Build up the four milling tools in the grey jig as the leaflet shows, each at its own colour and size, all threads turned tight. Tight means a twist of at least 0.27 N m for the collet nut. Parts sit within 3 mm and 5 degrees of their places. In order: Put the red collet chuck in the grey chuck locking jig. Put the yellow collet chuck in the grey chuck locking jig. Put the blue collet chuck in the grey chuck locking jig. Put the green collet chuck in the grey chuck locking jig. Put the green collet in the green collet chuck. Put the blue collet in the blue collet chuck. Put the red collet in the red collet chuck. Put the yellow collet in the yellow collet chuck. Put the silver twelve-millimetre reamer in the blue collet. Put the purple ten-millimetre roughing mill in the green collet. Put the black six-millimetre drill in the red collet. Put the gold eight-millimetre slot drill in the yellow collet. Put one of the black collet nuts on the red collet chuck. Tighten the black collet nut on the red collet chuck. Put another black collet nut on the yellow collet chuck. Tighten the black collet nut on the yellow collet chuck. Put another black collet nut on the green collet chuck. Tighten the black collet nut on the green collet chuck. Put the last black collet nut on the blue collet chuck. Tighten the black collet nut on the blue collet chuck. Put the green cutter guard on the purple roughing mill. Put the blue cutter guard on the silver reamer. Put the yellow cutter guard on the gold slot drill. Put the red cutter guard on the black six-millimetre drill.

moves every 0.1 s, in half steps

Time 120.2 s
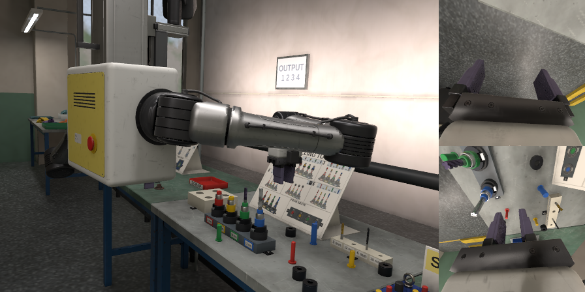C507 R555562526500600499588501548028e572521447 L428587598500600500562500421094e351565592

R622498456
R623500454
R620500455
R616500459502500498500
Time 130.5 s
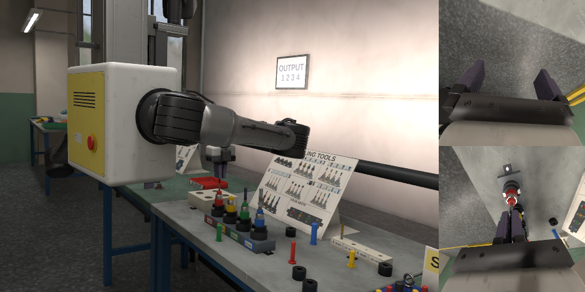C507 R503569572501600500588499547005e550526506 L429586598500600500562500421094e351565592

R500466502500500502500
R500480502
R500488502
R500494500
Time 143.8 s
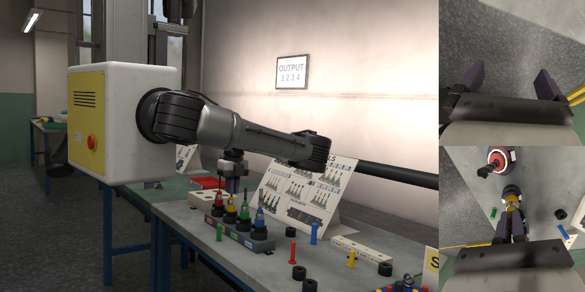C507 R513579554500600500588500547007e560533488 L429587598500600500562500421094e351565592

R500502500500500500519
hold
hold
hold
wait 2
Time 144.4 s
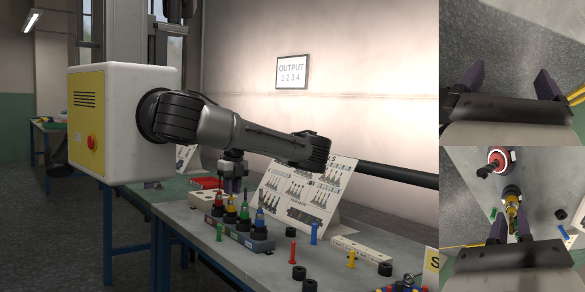C507 R513580554500600500588500547026e560533488 L428587598500600500562500421094e351565592

hold
hold
hold
hold
Re506478501
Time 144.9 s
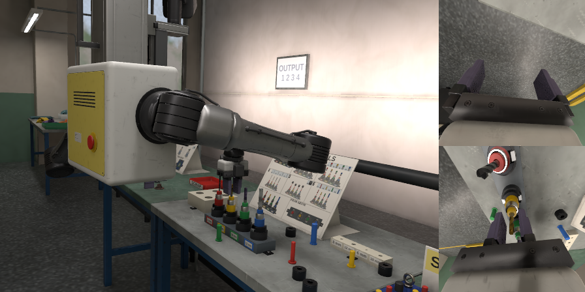C507 R513580554500600500588500547026e560533488 L428587598500600500562500421094e351565592

Re509446508
Re508424514
Re503420515
Re496418520
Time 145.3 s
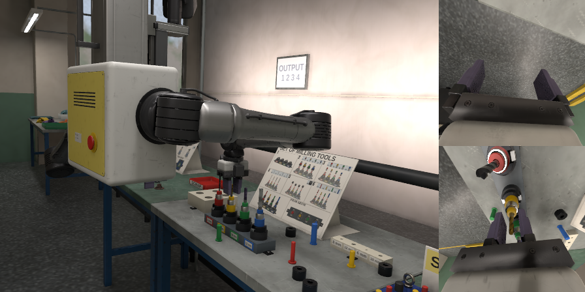C507 R513580554500600500588500547026e561519490 L429586599500600500562500421094e351565592

Re492418519 Le500500500
Re488420518
Re482420521
Re478424522
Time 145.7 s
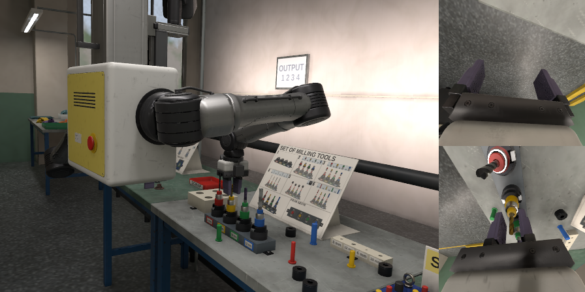C507 R513580554500600500588500547026e559502495 L429586598500600500562500421094e351565592

Re480450519
R500500500
hold
hold
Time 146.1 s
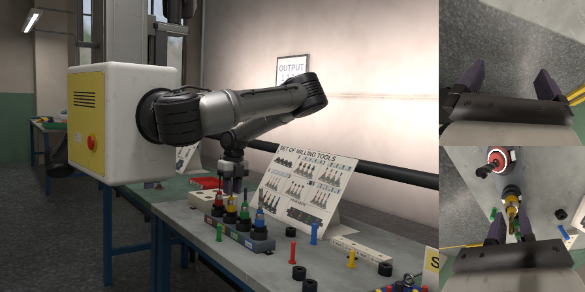C507 R513580554500600500588500547026e556495497 L428587598500600500562500421094e351565592

hold
R500486500
R500470500
R500454500
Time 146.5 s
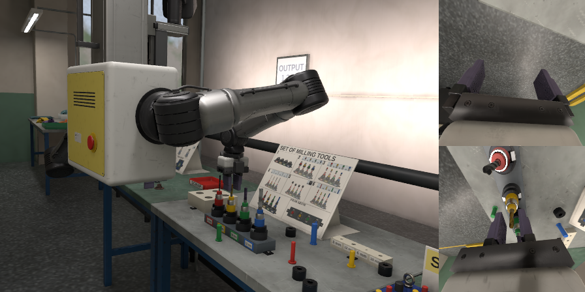C507 R513575554500600500588500547026e557494496 L428586598500600500562500421094e351565592

R502446498500500500532
R506450489e504462476
R513462472
R529474442
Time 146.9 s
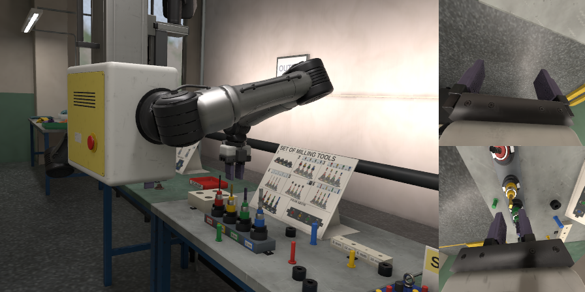C507 R515566550500600500588500547030e558487491 L428586599500600500562500421094e351565592

R544482417
R554490396e538484393
R558496387e535486380
R558498385e528494373
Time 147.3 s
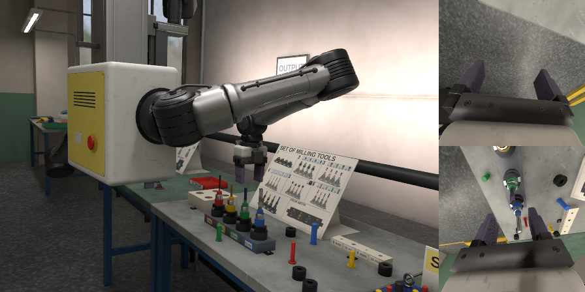C507 R527564528500600500588500547058e566483469 L429586598500600500562500421094e351565592

R560500385
R560500385
R558500385
R552502394e495538355
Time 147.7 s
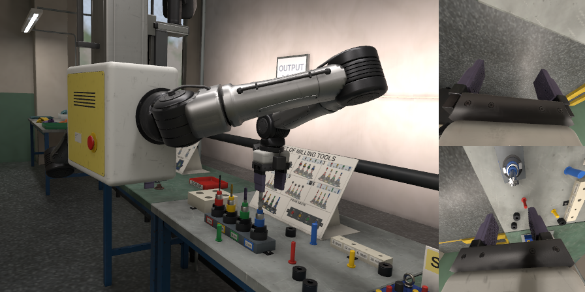C507 R539563503500600500588500547058e569486437 L429586598500600500562500421094e351565592

R549502403e484544367
R544504417e479542384
R538506428e475546404
R534518437e475544418
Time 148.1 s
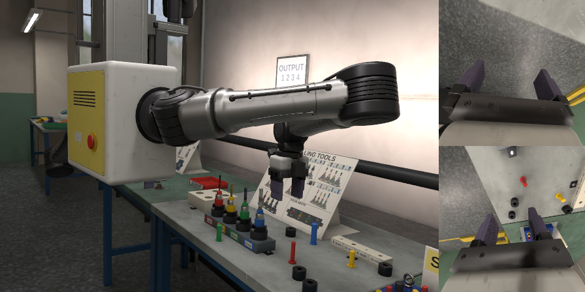C507 R548565486500600500588500548058e564495411 L429586598500600500562500421094e351565591

R531528445e474540430
R527540452e477544447
R522552457e480544454
R517564464
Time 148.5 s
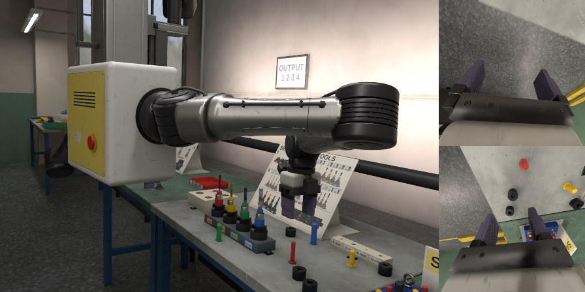C507 R553574476500600500588500547058e559505399 L429586598500600500562500421094e351565592

R514574470
R512582478e499536494
R509586485
R505576493
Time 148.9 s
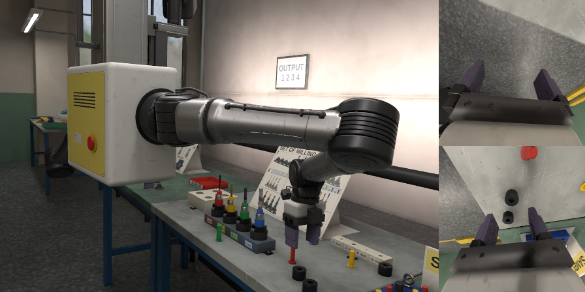C507 R555592472500600500588501547058e559512397 L428587598500600500562500421094e351565592

R503562496
R500544498
R500532498
R500520500e501514504
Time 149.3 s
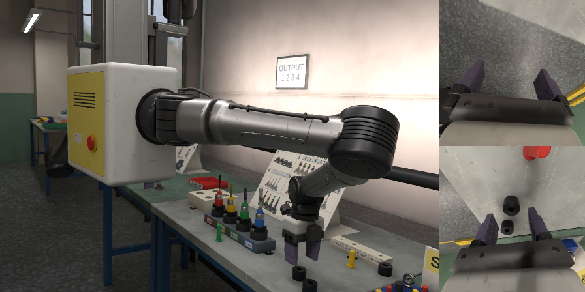C507 R556601472500600500588500547058e560515400 L428586598500600500562500421094e351565592

R500510500e498514500
Re496510497
R500500500
hold
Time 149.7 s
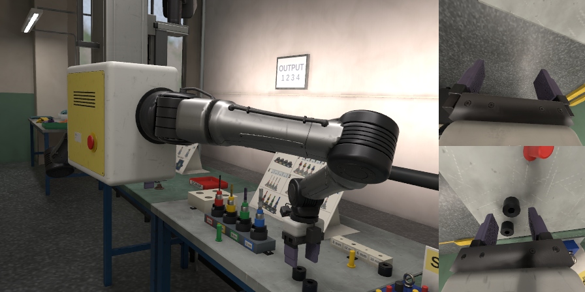C507 R556602472500600500588500547058e560517400 L428587598500600500562500421094e351565592

hold
R500506502500488500500
R497512504500478500500
R497522504500478500500
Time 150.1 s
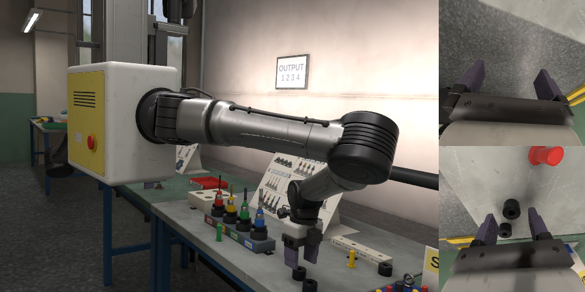C507 R555604472500600500583500556058e560518401 L428587598500600500562500421094e351565592

R498528502500482500500
R500524502500488500500
R500516500
R500508500
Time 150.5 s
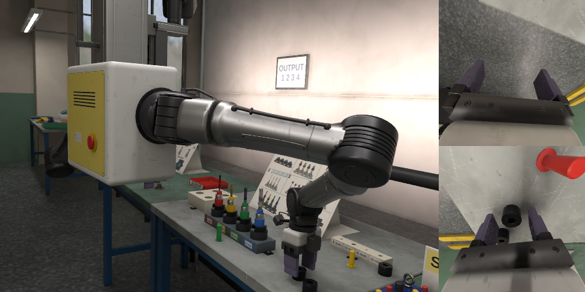C507 R555608472500600500579500562058e561520403 L429586599500600500562500421094e351565592

hold
hold
R500500500500500500465
hold
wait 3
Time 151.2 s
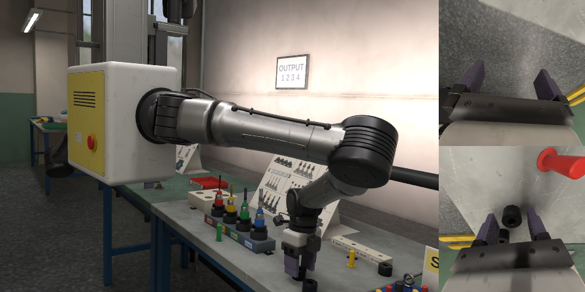C507 R555608472500600500579500562050e561520403 L428586598500600500562500421094e351565592

hold
hold
hold
hold
hold
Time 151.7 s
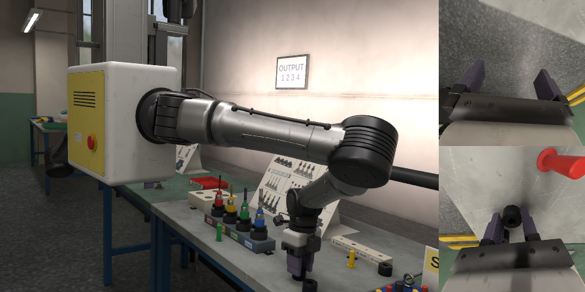C507 R555608472500600500579500562035e561520403 L428586598500600500562500421094e351565592

R500486500
R500468500500498500500
R500442502500488500500
R500416502500476500500
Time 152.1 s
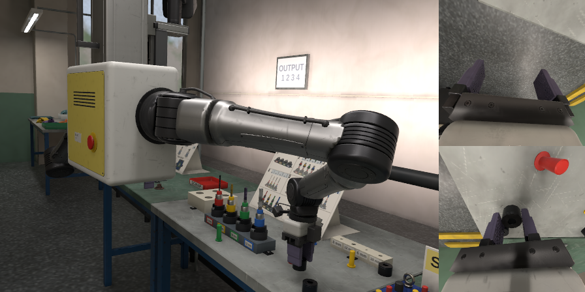C507 R555599473500600500575500566035e560517400 L428586598500600500562500421094e351565592

R499394506500462500500e488462475
R496382511500452500500e491460482
R493386517500450500500e493464493
R488398520500450500500e499470504
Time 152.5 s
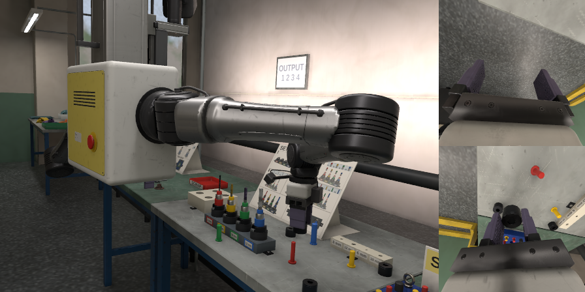C507 R554575475501600500548500588035e558510396 L429587598500600500562500421094e351565592

R485414524498452500500e508468514
R485424528498454500500
R483436536500456502500
R480448541500458502500
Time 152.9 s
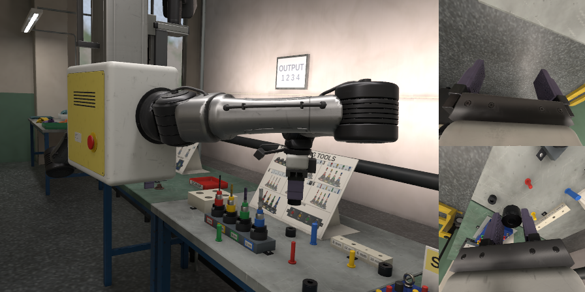C507 R550560482500600500516500599035e560503400 L429587598500600500562500421094e351565592

R477460545500460500500
R472470550500460500500
R466482561500456500500
R462492574500450500500e529472593
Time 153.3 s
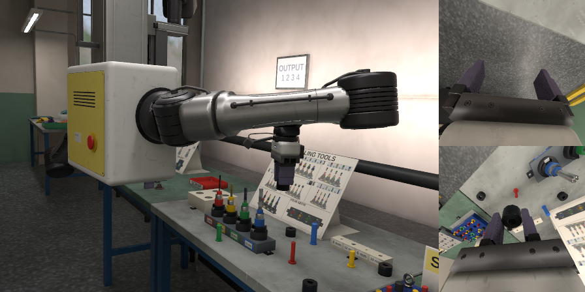C507 R544554493501600500484501599035e566498413 L429587598500600500562500421094e351565592

R454498591500438500500
R446498604500426500500
R441500611500420502500
R440500615502418502500e503490647
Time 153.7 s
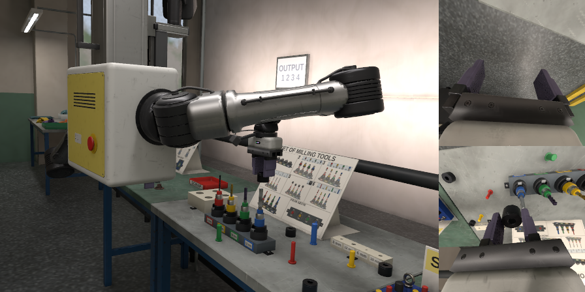C507 R532554516500600499434501575035e571494442 L429586598500600500562500421094e351565592

R440500615502420500500e491492645
R440500613502424500500e480498639
R440502615500426500500e473504631
R440500615502430500500e462506627
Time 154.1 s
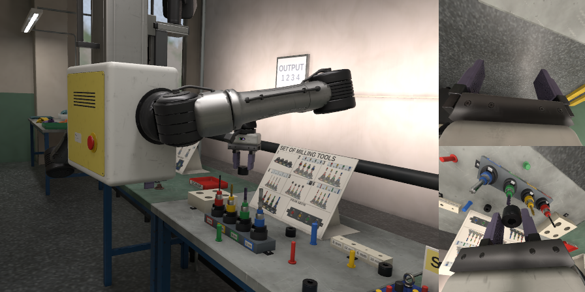C507 R519554540501600499404501528035e567493472 L428587598500600500562500421094e351565592

R440500613502436500500e455512620
R445500608502444500500e451512607
R452504595502454500500e453510589
R458508582502464500500
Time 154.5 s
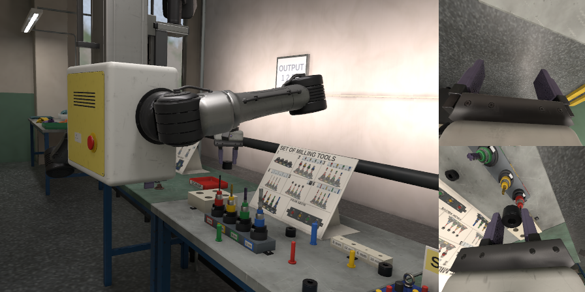C507 R507555562500600500401500489035e557495496 L428586599500600500562500421094e351565592

R467514565500474500500
R476518551500482500500
R486520532502490500500
R495520515502496500500
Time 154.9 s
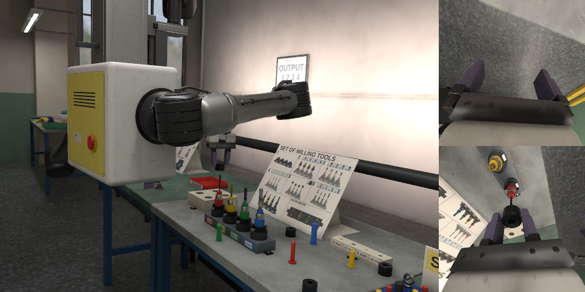C507 R502559572500600500403500477035e550499506 L428586599500600500562500421094e351565592

R501516504
R502510500
hold
hold
R500500500
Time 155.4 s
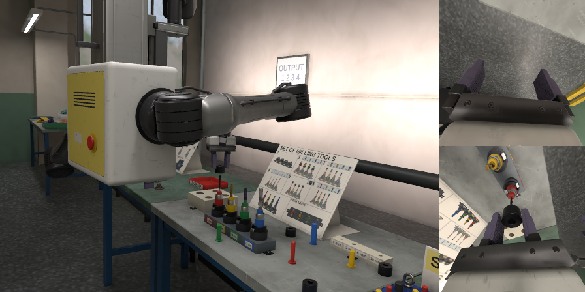C507 R503561572500600500403500477035e550501507 L428586598500600500562500421094e351565592

hold
R500502500
R500508500
R502518500500498498500
R502526502
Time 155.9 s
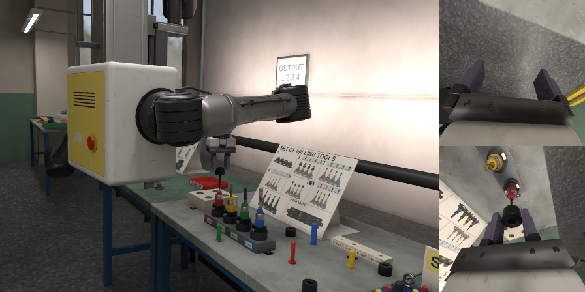C507 R503563572500600500403501477035e550502507 L428587598500600500562500421094e351565592

R500532502500500500500
R500536500
R500538498e500516502
R500536500e497514504
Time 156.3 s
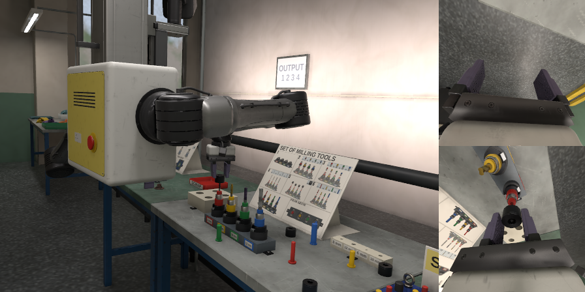C507 R503571572500600500403500477035e550506508 L428586598500600500562500421094e351565592

R500536500e497520506
R500534500e497518504
R500534500e500518502
R500532498e497520504
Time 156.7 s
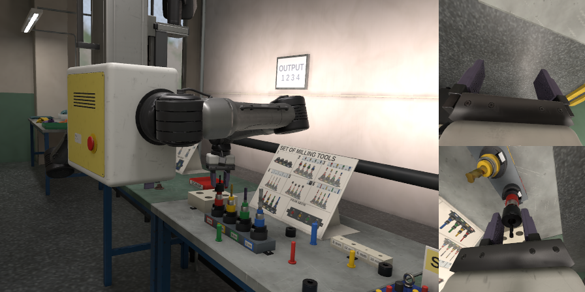C507 R503579572500600500403501477035e549510508 L428587598500600500562500421094e351565592

R500522500
R500518502
R502508500
R502504500
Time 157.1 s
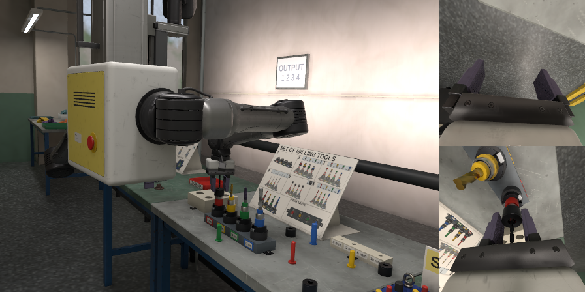C507 R503582572500600500403500477035e549512509 L429586598500600500562500421094e351565592

hold
hold
R502504500500548498500
R502504500500598498500
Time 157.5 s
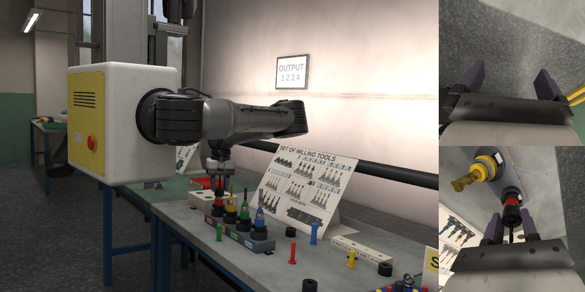C507 R503582572500600500401500489035e549513509 L428587598500600500562500421094e351565592

R502504500500618500500e500502500
R502504500500618500500
R502504498500620498500
R502502498500620498500e500504500
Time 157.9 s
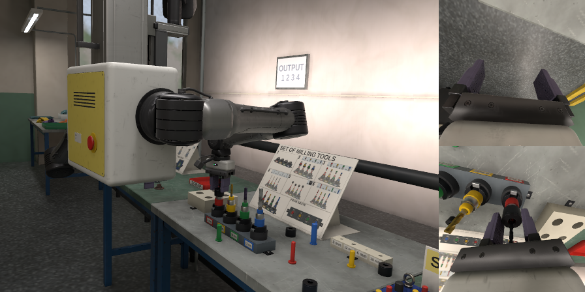C507 R503582572501600500428500569035e549514508 L428587598500600500562500421094e351565592

R500502498500618500500
R500502498500620500500e500502500
R500502498500620500500
R500502498500618500500
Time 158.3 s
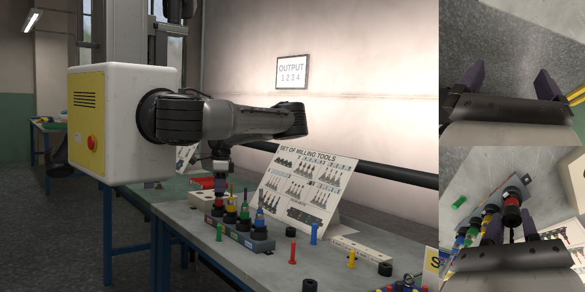C507 R503582572501600500507500600035e549514508 L429586599500600500562500421094e351565592

R500502500500618500500e500504500
R500502500500618500500
R500502500500618498500
R500502500500616498500e500506500
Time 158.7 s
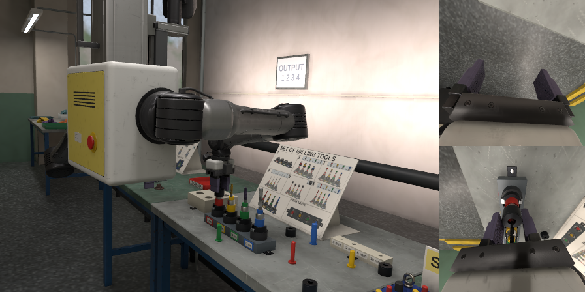C507 R503582572500600499581500559035e549515508 L428587598500600500562500421094e351565592

R500502500502616500500
R500502500502618500500e500504500
R500502500500618498500
R500502500500618498500
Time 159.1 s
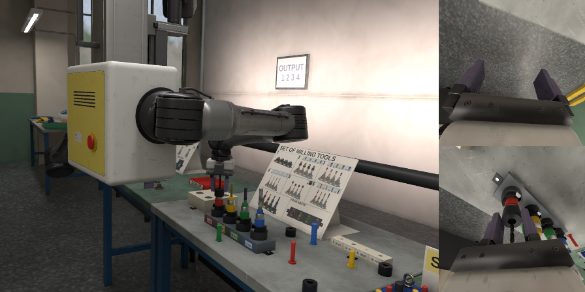C507 R503582572500600499597500476035e549516508 L428586598500600500562500421094e351565592

R500502500500618498500e500504500
R500502500500618500500
R500502500500618500500e500502500
R500502500500618498500
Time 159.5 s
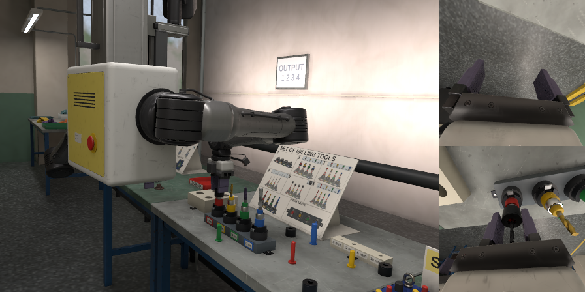C507 R503582572499600500544500410035e550517507 L429586598500600500562500421094e351565592

R500502500500618500500
R500502500500610500511
R500502500500568500500e500502500
R500502500500526500500
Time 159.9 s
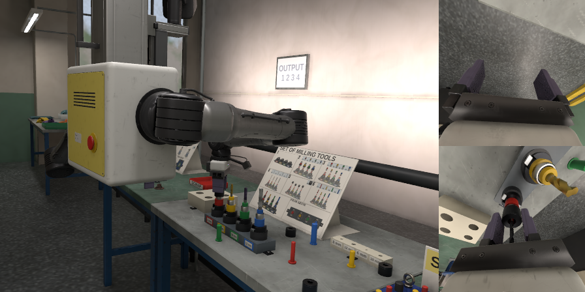C507 R503582572500600500473500404035e550519507 L428587598500600500562500421094e351565592

hold
hold
hold
hold
hold
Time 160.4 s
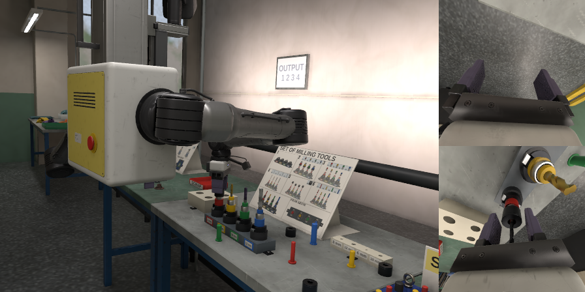C507 R503583572500600500471500404046e550519507 L429586598500600500562500421094e351565592

R500500500500452500500
R500500500500402500500
R500498500500384500500e500490502
R500498500500382500500
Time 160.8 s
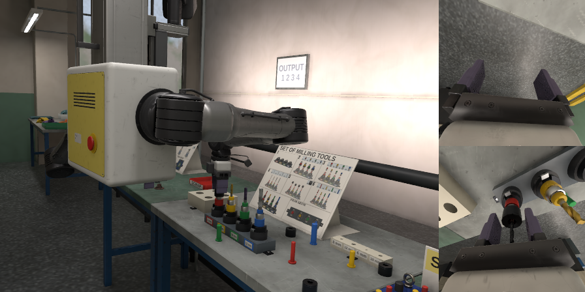C507 R503582572500600500537500407046e550518507 L428587598500600500562500421094e351565592

R500500500500382500500
R500500500500382500500e497494504
R500500500500384500500
R500500500500382500500
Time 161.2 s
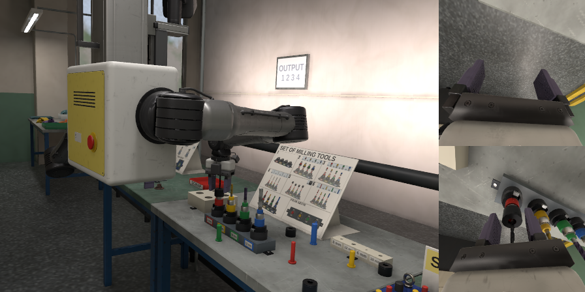C507 R503583572500600500595500469046e550516508 L428586598500600500562500421094e351565592

R500500500500382500500e497494504
R500498500500382500500
R500498500500382498500
R500502500500382498500e497496504
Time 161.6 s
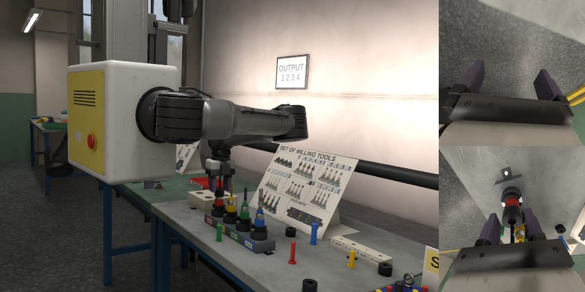C507 R503582572500600500584500554046e549516508 L428587598500600500562500421094e351564591

R500500500500382500500
R500500500498382500500
R500500500498382500500e497494504
R500500500500384500500
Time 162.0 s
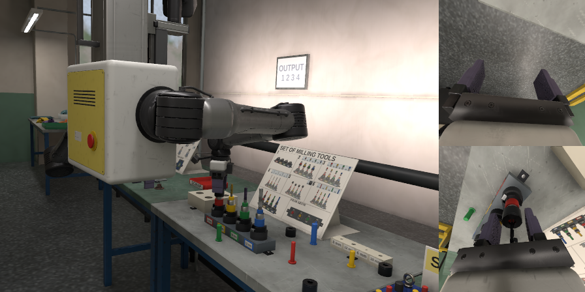C507 R503582572500600500513500599046e549515508 L428587598500600500562500421094e351564591

R500500500500382500500
R500500500500382500500e500492502
R500500500500382500500
R500498500500384500500
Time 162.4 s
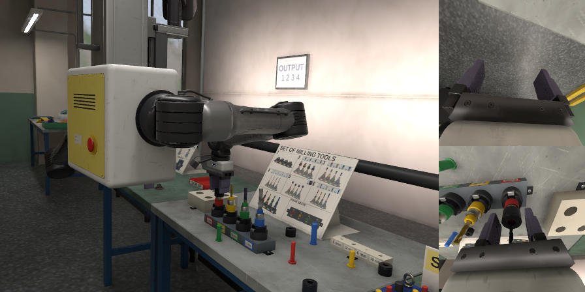C507 R503582572501600500432500574046e549514509 L429586598500600500562500421094e351566592

R500498500500382500500e500492500
R500500500500382500500
R500500500500382500500
R500500500500390500477
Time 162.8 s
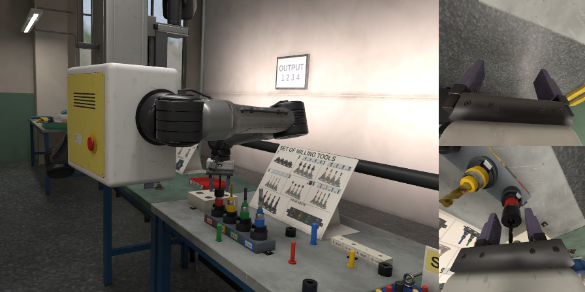C507 R503582572500600500400500496046e549513508 L429587598500600500562500421094e351566592

R500500500500430500500
hold
hold
hold
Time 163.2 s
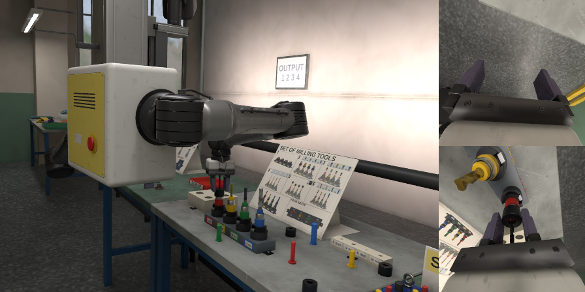C507 R503582572500600501403500476036e549514508 L429586598500600500562500421094e351566592

hold
R500500500500508500500e497490504
R500500500500548500500
R500500500500592500500
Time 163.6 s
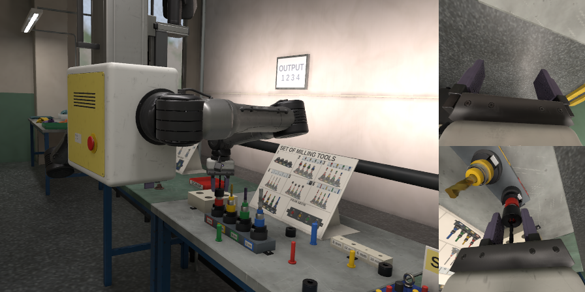C507 R503582572500600500400500500035e549512509 L429586598500600500562500421094e351565592

R500500500500614500500
R500500500500618500500e500502500
R498500500500618500500
R498500500500616500500
